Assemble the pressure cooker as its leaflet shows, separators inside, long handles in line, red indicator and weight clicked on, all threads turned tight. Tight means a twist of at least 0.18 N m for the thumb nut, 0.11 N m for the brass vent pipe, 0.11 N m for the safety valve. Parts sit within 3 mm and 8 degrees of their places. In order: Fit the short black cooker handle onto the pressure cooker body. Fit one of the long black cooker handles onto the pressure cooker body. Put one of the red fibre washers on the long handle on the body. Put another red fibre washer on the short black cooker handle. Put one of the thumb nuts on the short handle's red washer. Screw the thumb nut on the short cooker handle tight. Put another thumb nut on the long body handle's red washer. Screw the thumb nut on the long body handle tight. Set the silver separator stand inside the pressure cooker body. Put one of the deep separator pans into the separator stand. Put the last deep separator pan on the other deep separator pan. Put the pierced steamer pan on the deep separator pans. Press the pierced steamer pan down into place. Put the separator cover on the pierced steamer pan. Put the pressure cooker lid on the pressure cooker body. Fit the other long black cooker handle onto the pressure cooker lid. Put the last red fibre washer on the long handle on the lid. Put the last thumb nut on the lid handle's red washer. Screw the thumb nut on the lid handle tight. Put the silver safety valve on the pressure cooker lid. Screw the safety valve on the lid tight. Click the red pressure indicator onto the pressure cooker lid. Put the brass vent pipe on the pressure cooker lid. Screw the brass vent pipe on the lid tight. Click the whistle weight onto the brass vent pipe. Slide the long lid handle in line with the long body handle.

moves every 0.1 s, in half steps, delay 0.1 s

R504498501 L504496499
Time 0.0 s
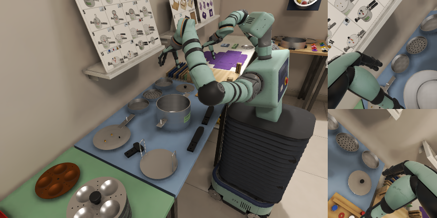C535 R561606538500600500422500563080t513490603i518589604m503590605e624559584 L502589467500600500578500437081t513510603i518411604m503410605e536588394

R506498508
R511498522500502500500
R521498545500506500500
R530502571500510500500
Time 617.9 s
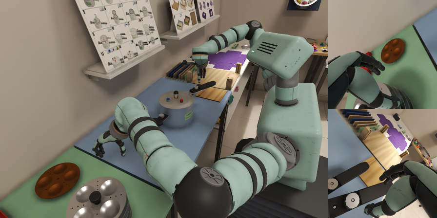C535 R547623498500600500529500596054t513506605i518573605m503573605e612561495 L448622360500600500599500489059t512496604i518425605m503424605e509577292

R523498515498430501500
R523498515498432499500
R522498512500436500500
R520498512500442500500e569552519
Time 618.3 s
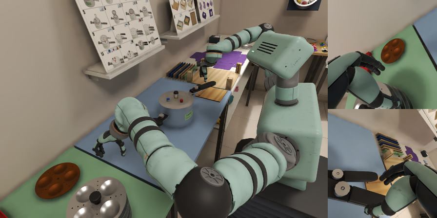C535 R552623501500600500476500597054t513506605i518573605m503573605e631568500 L448622360500600500599500489059t512496604i518425605m503424605e509577292

R514498508500458500500e550544514
R509498505499474502500e529528506
hold
R502498499500498500500
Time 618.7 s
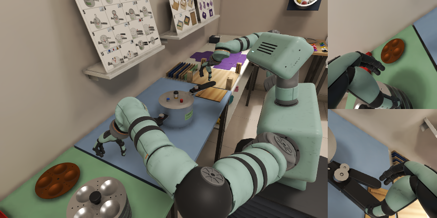C535 R554623503500600500450500586054t513506605i518573605m503573605e639575502 L448622360500600500599500489059t512496604i518425605m503424605e509577292

R502498499
hold
R502500499
R502516501
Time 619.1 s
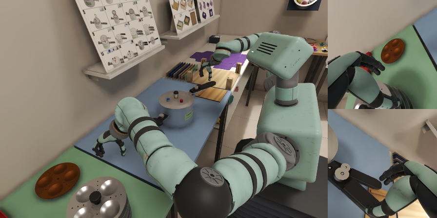C535 R554624503500600500449500586054t513506605i518573605m503573605e639575502 L448622360500600500599500489059t512496604i518425605m503424605e509577292

R502536501
R502544501
R502542501
R502530499
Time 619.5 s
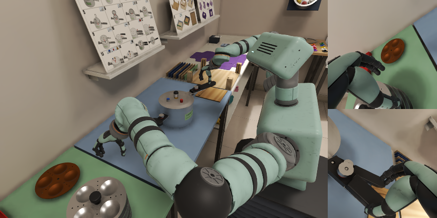C535 R554632503500600500449500586054t513506605i518573605m503573605e638577503 L448622360500600500599500489059t512496604i518425605m503424605e509577292

R502516499
R502510499
R504510499
R502506501
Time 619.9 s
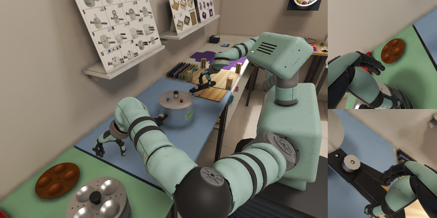C535 R554636503500600500449500586054t513506605i518573605m503573605e637578504 L448622360500600500599500489059t512496604i518425605m503424605e509577292

hold
hold
R502496499t500502500i500498500m500497500
Rt500505500i500495500m500495500
hold
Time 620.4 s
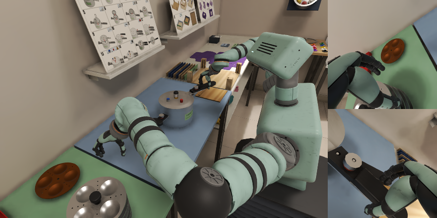C535 R554637503500600500449500586052t513507605i518572605m503572605e637578504 L448622360500600500599500489059t512496604i518425605m503424605e509577292

Rt500504500i500495500m500495500
Rt500504500i500495500m500495500
Rt500504500i500495500m500495500
Rt500504500i500495500m500495500
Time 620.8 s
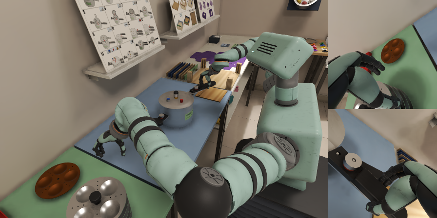C535 R554637503500600500449500586041t513512605i518566605m503566605e637578504 L448622360500600500599500489059t512496604i518425605m503424605e509577292

Rt500504500i500495500m500495500
Rt500504500i500495500m500495500
Rt500504500i500495500m500495500
Rt500501500i500499500m500499500
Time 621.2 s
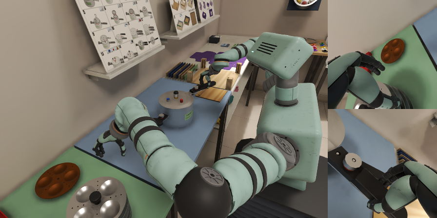C535 R554637503500600500449500586031t513516604i518560605m503561605e637578504 L448622360500600500599500489059t512496604i518425605m503424605e509577292

Rt500505499i500497499
Rt501510498i500495498m500498499
Rt501512498i500493499m500497499
Ri500493499
R499498504500498500500i500492499m500495499
R498498508500494500500
R495498511500492500500
R492498512500492500500
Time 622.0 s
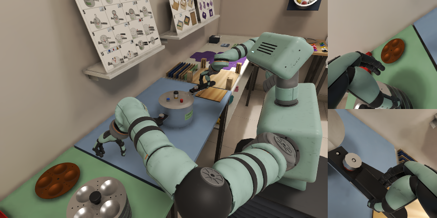C535 R553637504500600500446500584030t513516605i518559605m503560605e637578504 L448622360500600500599500489059t512496604i518425605m503424605e509577292

R492498514500490500500
R491498516500490500500
R491498516500490500500
R489496516500488500500
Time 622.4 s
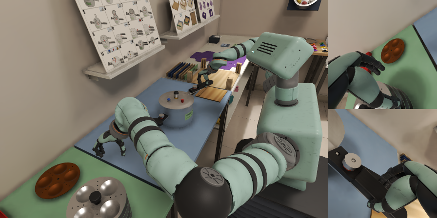C535 R551637508500600500440500580030t513516605i518559605m503560605e637579504 L448622360500600500599500489059t512496604i518425605m503424605e509577292

R487498517499488502500
R487498517499488502500
R488496515500486500500
R485496517502486501500
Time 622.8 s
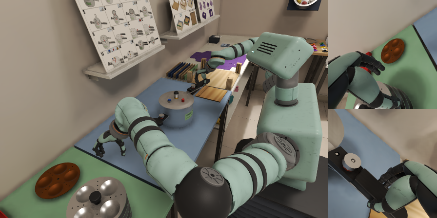C535 R548637511500600499433501574030t513516605i518559605m503560605e637579505 L448622360500600500599500489059t512496604i518425605m503424605e509577292

R485498517502488501500
R486498515500488500500
R486496513499488502500
R489496511499490502500
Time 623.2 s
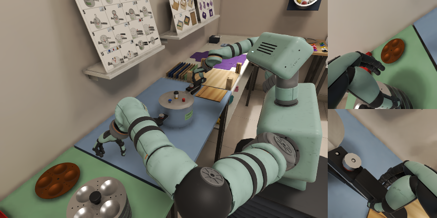C535 R544637515500600500426500567030t513516605i518559605m503560605e635579505 L448622360500600500599500489059t512496604i518425605m503424605e509577292

R489498511500492500500
R489498509500492500500
R492496508500492500500
R494498507500494500500
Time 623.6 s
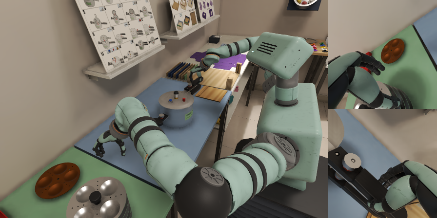C535 R541637517500600499422501562030t513516605i518559605m503560605e633579505 L448622360500600500599500489059t512496604i518425605m503424605e509577292

R497498503
hold
hold
R500498500502498501500
R498498499
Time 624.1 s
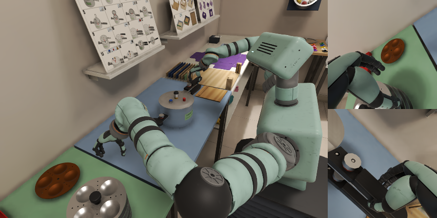C535 R540637518500600500420501561030t513516605i518559605m503560605e633579505 L448622360500600500599500489059t512496604i518425605m503424605e509577292

R498498499500498500500
R498498499
hold
Rt500509498i499495499m500498499
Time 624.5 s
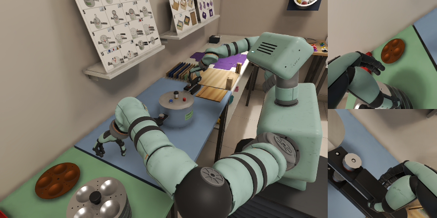C535 R540637518500600500420500560030t513516605i518559605m503560605e632579505 L448622360500600500599500489059t512496604i518425605m503424605e509577292

Rt500503500i500498500m500499500
Rt500499500i500501500m500501500
Rt500499500i500501500m500501500
Rt500498500i500502500m500502500
Ri500503500m500503500
Rt501495500i500507500m500506500
Rt501493500i500510500m500509500
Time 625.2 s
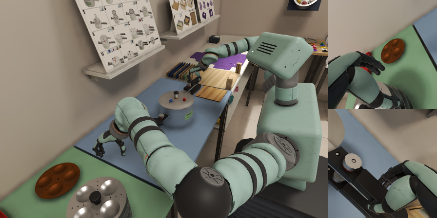C535 R540637518500600500420500560038t512512605i518563606m503563605e632579505 L448622360500600500599500489059t512496604i518425605m503424605e509577292

Rt500495500
hold
hold
hold
R501494498
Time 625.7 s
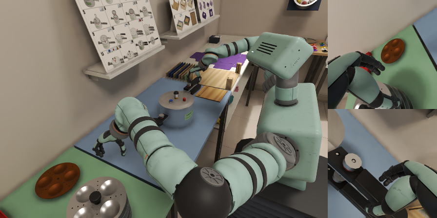C535 R540637518500600500420500560050t513507605i518571606m503570605e632579505 L448622360500600500599500489059t512496604i518425605m503424605e509577292

R501488498t500501500
R502480499
R502470499e499488496
R502460499
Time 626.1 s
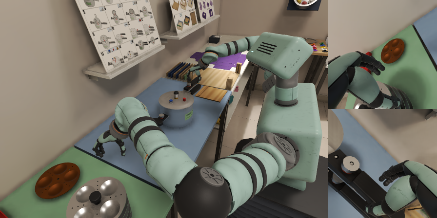C535 R539634518500600500420500560050t513508605i518571606m503571605e632578505 L448622360500600500599500489059t512496604i518425605m503424605e509577292

R502458499
R502458499
R502464499
R502472501
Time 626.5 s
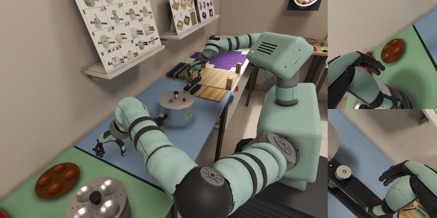C535 R540625518500600500420500560050t513508605i518571606m503571605e633576504 L448622360500600500599500489059t512496604i518425605m503424605e509577292

R501482498
hold
hold
hold
R502486501
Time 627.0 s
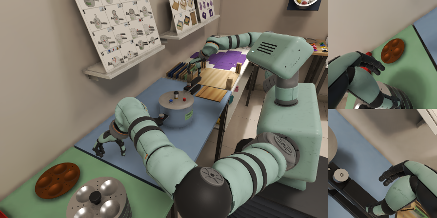C535 R539623518500600500420500560050t513508605i518571606m503571605e633576504 L448622360500600500599500489059t512496604i518425605m503424605e509577292

R502472501
R502454499
R502436499
R502430499
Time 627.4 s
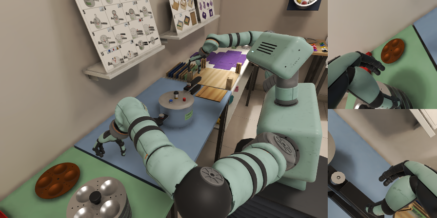C535 R539616518500600500420500560050t513508605i518571606m503571605e633574503 L448622360500600500599500489059t512496604i518425605m503424605e509577292

R502436499
R502452499
R502470499
R502484499
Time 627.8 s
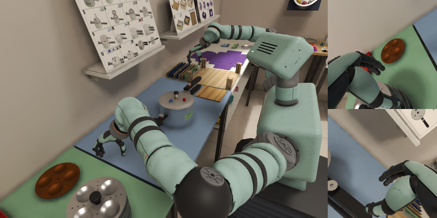C535 R540604518500600500420500560050t513508605i518571606m503571605e632572502 L448622360500600500599500489059t512496604i518425605m503424605e509577292

hold
hold
hold
hold
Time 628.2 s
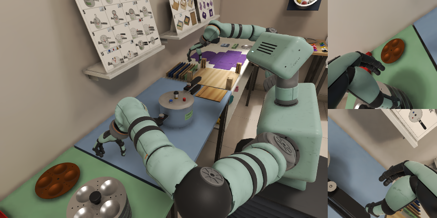C535 R540603518500600500420500560050t513508605i518571606m503571605e632571502 L448622360500600500599500489059t512496604i518425605m503424605e509577292

hold
hold
hold
hold
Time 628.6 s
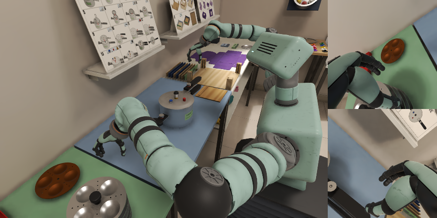C535 R540603518500600500420500560050t513508605i518571606m503571605e632571502 L448622360500600500599500489059t512496604i518425605m503424605e509577292

hold
hold
hold
hold
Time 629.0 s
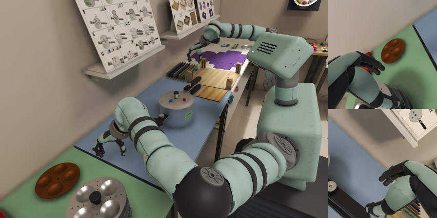C535 R540603518500600500420500560050t513508605i518571606m503571605e632571502 L448622360500600500599500489059t512496604i518425605m503424605e509577292

done
